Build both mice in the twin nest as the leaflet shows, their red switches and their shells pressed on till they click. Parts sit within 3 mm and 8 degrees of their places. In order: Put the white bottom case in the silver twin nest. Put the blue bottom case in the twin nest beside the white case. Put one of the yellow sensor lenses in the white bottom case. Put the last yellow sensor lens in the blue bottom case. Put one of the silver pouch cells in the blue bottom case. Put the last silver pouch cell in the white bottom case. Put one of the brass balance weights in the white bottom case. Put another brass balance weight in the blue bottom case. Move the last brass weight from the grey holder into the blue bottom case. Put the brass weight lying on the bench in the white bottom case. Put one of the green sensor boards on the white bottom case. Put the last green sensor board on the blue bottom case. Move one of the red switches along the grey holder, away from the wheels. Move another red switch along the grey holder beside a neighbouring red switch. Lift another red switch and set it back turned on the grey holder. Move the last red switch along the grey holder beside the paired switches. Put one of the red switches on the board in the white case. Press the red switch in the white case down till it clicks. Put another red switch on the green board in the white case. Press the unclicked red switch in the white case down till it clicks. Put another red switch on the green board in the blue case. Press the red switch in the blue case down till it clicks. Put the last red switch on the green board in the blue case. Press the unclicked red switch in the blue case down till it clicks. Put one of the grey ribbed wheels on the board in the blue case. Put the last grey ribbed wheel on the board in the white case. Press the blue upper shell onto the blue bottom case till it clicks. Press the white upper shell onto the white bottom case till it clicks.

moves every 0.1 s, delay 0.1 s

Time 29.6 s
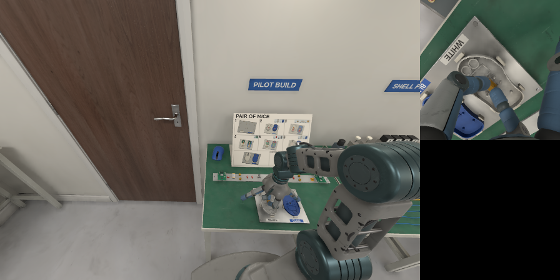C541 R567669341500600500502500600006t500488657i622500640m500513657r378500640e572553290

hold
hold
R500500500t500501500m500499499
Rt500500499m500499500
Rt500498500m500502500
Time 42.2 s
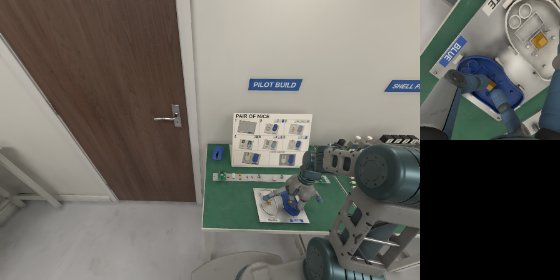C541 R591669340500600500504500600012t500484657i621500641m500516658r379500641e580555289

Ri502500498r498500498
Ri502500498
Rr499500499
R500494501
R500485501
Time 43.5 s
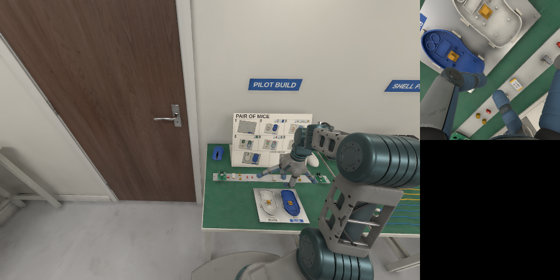C541 R587658362499600500513500599020t500481657i624500638m500519658r376500638e577556301

R494505529e499511524
R496507519501502500500
R499507510
hold
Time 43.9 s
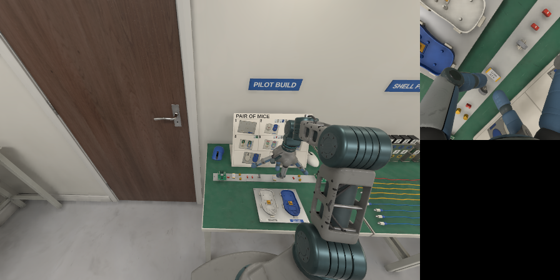C541 R584660375500600499518501598020t500480657i624500638m500519658r376500638e576561312

hold
hold
hold
R499508500
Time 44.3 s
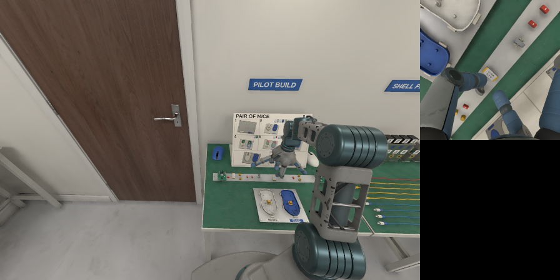C541 R584661376500600500518500598020t500480657i624500638m500519658r376500638e576561313

R499516500
R500519500
R500518500
R500514500
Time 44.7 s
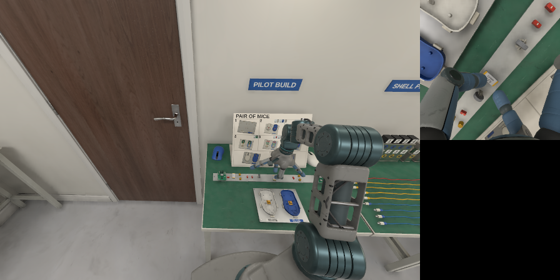C541 R584666376500600500518500598020t500480657i624500638m500519658r376500638e576563316

R500510499
R500505499
hold
hold
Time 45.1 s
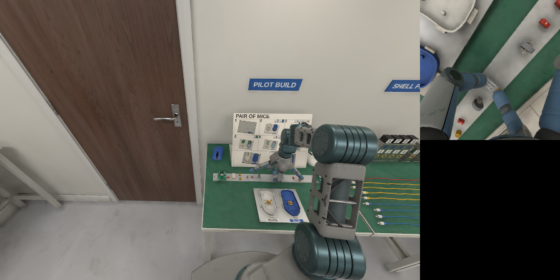C541 R584670376500600500518500598020t500480657i624500638m500519658r376500638e577564318

hold
Rt500504500m500495500
hold
Rt500505500m500495500
Rt500505500m500494500
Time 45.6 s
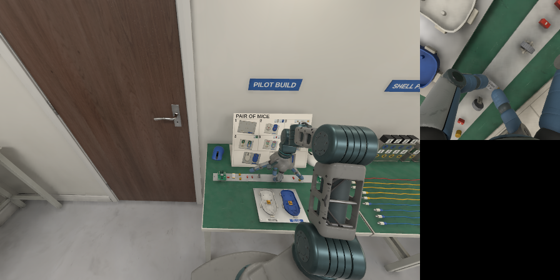C541 R584670376500600500518500598013t500484657i624500638m500516658r376500638e577564318

Rt500501499m500498499
Rt500503498i497500502m500495497r502500502
Ri496500504r504500504
Ri496500504r505500504
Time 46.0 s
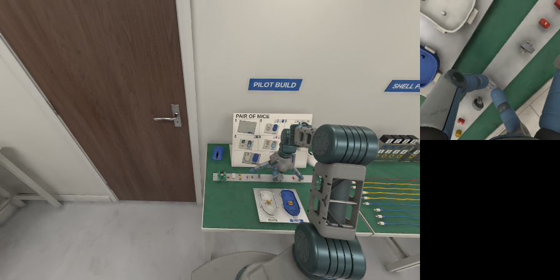C541 R584670376500600500518500598012t500484658i622500639m500515658r377500639e577564317

Ri496500504r504500504
Ri494500505r504500503
Ri496500503r505500504
R500499500
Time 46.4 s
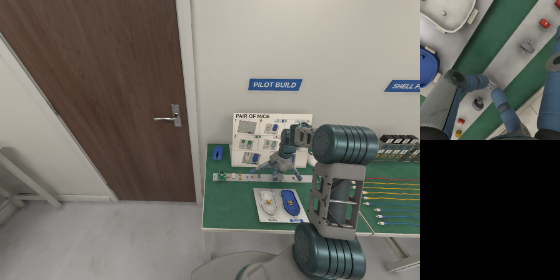C541 R584670376500600500518500598012t500484658i617500644m500515658r382500644e577564318

R500489500i498500501r504500503
R500477499500502500500i497500502
R502471490500510500500i496500503
R504472479500520500500
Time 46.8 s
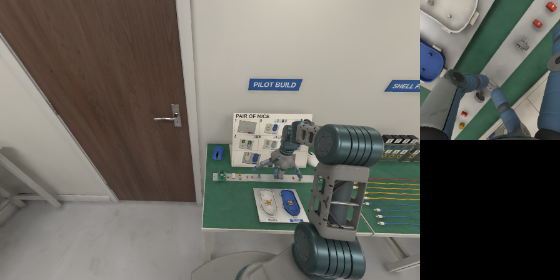C541 R584664375500600500521500598012t500484658i614500646m500515658r386500647e576562315

R506479465500533500500r502500501
R507488454500544500500
R509495448499550501500
R509499447499552501500
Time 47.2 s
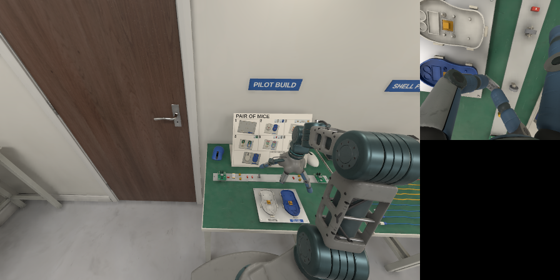C541 R587657362501600501561499579012t500484658i611500648m500515658r388500648e576556300

R509502450499549500500
R507505455500543500500e501496464
R506510465499534501500e503498475
R504515475499524501500
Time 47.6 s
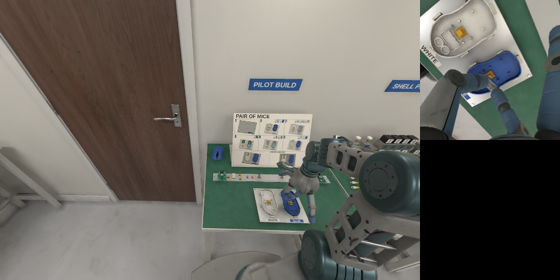C541 R590658339500600501599499514012t500484658i611500648m500515658r389500648e576552282

R502519488499512500500
R500519496
R500513500500500500500
hold
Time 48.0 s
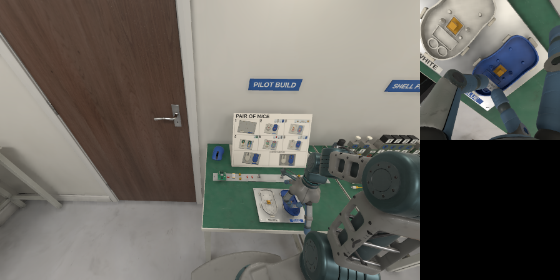C541 R591666334500600500600500498012t500484658i611500648m500515658r389500648e577552282

hold
hold
R500500500
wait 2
R500501500
hold
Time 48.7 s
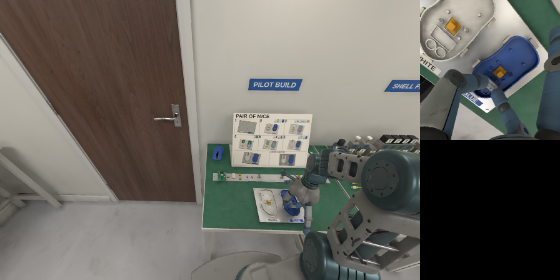C541 R591666334500600500600500498012t500484658i611500648m500515658r389500648e577553282

R500502500
R500502500
R500503500
hold
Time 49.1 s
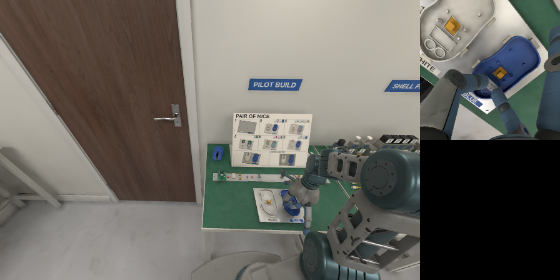C541 R591667334500600500600500498012t500484658i611500648m500515658r389500648e577553283

R499502500
R499502500
R500502500
hold
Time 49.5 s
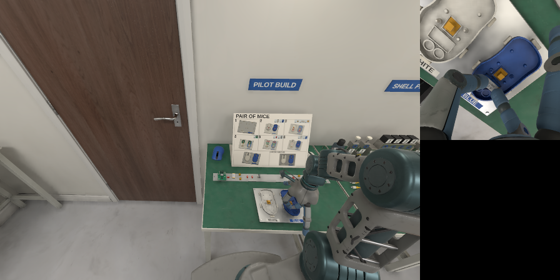C541 R591668334500600500600500498012t500484658i611500648m500515658r389500648e577553284

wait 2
Rt500501499i503500497m500497498r497500498
Rt500498499i509500493m500502499r491500494
Rt500496500i512500490m500505500r489500492
Rt500496500i509500493m500506500r490500492
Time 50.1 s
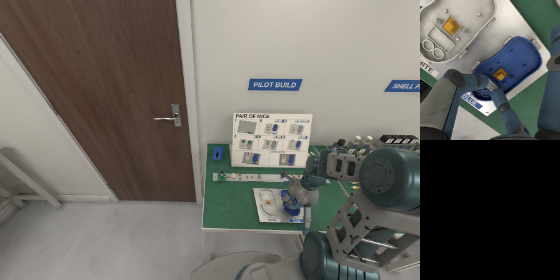C541 R591668334500600500600500498013t500483657i614500646m500515657r385500646e578553284

Ri506500495m500504501
hold
Rr499500499
hold
hold
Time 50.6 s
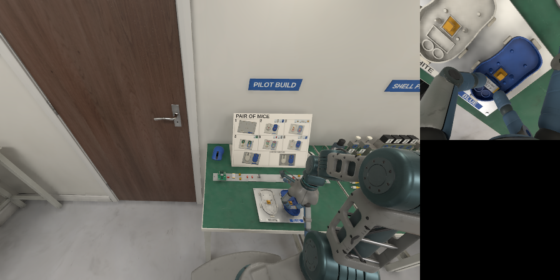C541 R591668334500600500600500498022t500480657i624500638m500521658r376500638e578553284

R498489501500499500500
R496479503500497500500
R487476510500491500500
R477480518500484500500m500498499
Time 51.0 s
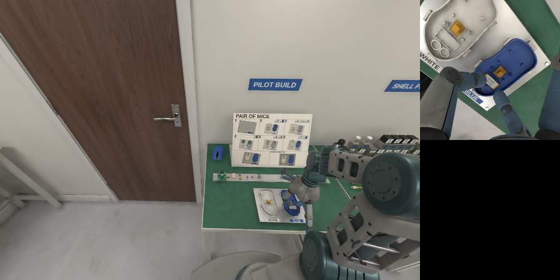C541 R590662335500600500600500501022t500479657i624500638m500521658r376500638e576552281

R467487525500478500500t500502499i497500503m500494498r503500502
R461494529500474500500t500499500i499500500m500499499r500500499
R458499532499472500500t500502499i498500502m500496498r502500502
R458500532499471500500t500500501i501500499m500502501r498500499
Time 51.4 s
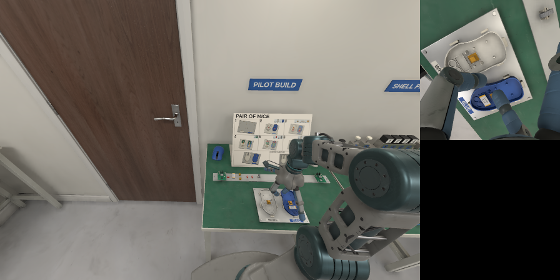C541 R575658346500600500594500535019t500480657i623500639m500518657r377500639e573552285

R458500532500471500500
R458500532501471501500
R458500532501471501500
R458500532500471500500e484508531
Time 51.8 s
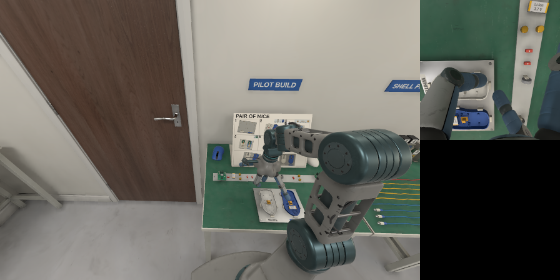C541 R557658360500600500570500571020t500480658i623500639m500519657r376500638e567553298

R458500532500472500500
R459501530501472500500
R463502527501475501500
R470503523501480500500
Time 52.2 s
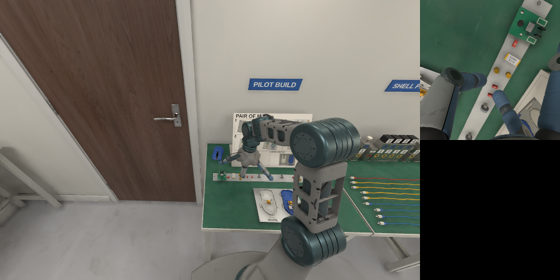C541 R539658373500600500534500594020t500480658i624500639m500519657r376500638e559557312

R479506517501486500500
R486508511500491500500
R493506505500495501500
hold
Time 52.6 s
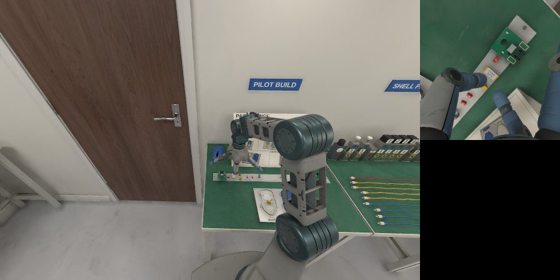C541 R531660380500600499516501599020t500480658i624500639m500519657r376500638e553560321

hold
hold
R500508499
R500516499
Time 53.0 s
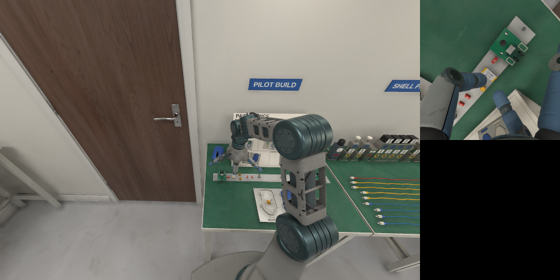C541 R531661380500600500515500599020t500480658i624500639m500519657r376500638e553560321

R500519500
R500518500
R500514499
R500510499
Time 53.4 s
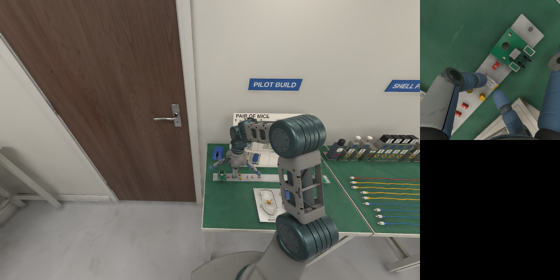C541 R531669380500600500515500599020t500480658i624500639m500519657r376500638e552562324

hold
hold
hold
Rt500505500m500495500
hold
